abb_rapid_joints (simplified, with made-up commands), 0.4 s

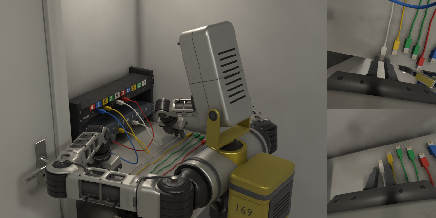R joints 83 50 -89 77 49 -99 109, 537 -455 18, 8 -64 -76, -99 -13 0, 20. L joints 90 24 -91 89 94 -75 -19, 477 22 18, 3 -24 -97, -99 -12 0, 18. Torso joints 324. Base. Camera -525 983 832, 58 -73 -37, -78 -63 0
T_ROB_R: MoveAbsJ [83.5,49.8,-89.3,77.2,49.1,-98.8,109.0], v10, fine, tool0;
T_ROB_R: g_MoveTo 19.7;
T_ROB_L: MoveAbsJ [90.0,24.0,-91.3,88.9,94.3,-75.1,-18.6], v10, fine, tool0;
T_ROB_L: g_MoveTo 18.4;
Set_torso [323.9];
Set_base [0.0,0.0,0.0];

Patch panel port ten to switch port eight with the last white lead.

T_ROB_R: MoveAbsJ [83.5,49.8,-89.3,77.1,49.0,-98.7,108.9], v10, fine, tool0;
T_ROB_R: g_MoveTo 0.0;
T_ROB_L: g_MoveTo 0.4;
Set_base [0.1,0.0,0.0];
